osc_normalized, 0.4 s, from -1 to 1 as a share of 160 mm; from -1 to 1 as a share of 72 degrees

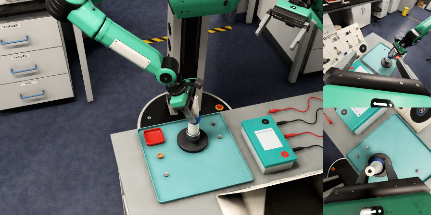R 537 -146 150, 21 42 -88, 90 -44 0, 41. L 512 107 422, 54 -68 -49, -79 -61 -3, 110. Camera 1448 -444 1191, -67 14 -73, 20 98 0

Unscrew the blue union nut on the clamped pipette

[0.003, -0.003, 0.001, -0.002, -0.001, 0.398, 0.40, 0.000, 0.001, -0.001, 0.000, 0.000, 0.000, -1.00]
